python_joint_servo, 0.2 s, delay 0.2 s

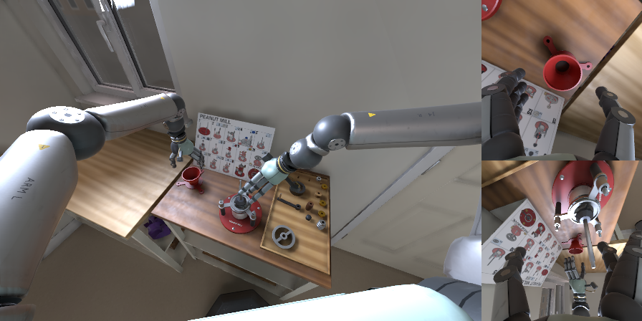R joints 114 53 -117 132 -48 -13 26, 498 -127 227, 39 35 -85, -74 67 -6, 119, tips 0 -70 146, 23 102 130, 0 67 148, -23 102 130. L joints 99 11 -122 51 -70 25 40, 686 169 145, 1 0 -100, 4 100 0, 113, tips 0 66 145, 23 -65 147, 0 -65 147, -23 -65 147. Torso joints 830. Base. Camera 136 -11 698, 70 -9 -71, -13 -99 0
right.servo_j([1.992, 0.922, -2.046, 2.307, -0.844, -0.222, 0.461])
right.gripper.move(0.119)
right.move_thumb(0.000, -0.070, 0.146)
right.move_index(0.023, 0.102, 0.130)
right.move_middle(0.000, 0.067, 0.148)
right.move_ring(-0.023, 0.102, 0.130)
left.servo_j([1.720, 0.186, -2.125, 0.888, -1.229, 0.436, 0.704])
left.gripper.move(0.113)
left.move_thumb(0.000, 0.066, 0.145)
left.move_index(0.023, -0.065, 0.147)
left.move_middle(0.000, -0.065, 0.147)
left.move_ring(-0.023, -0.065, 0.147)
torso.move(0.830)
base.move(0.000, 0.000, 0.000)

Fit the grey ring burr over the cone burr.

right.servo_j([2.021, 1.047, -2.088, 2.285, -0.926, -0.272, 0.615])
right.gripper.move(0.112)
right.move_thumb(0.000, -0.065, 0.145)
right.move_index(0.023, 0.103, 0.130)
right.move_middle(0.000, 0.063, 0.147)
right.move_ring(-0.023, 0.103, 0.129)
left.gripper.move(0.114)
left.move_thumb(0.000, 0.067, 0.145)
left.move_index(0.023, -0.064, 0.147)
left.move_middle(0.000, -0.066, 0.146)
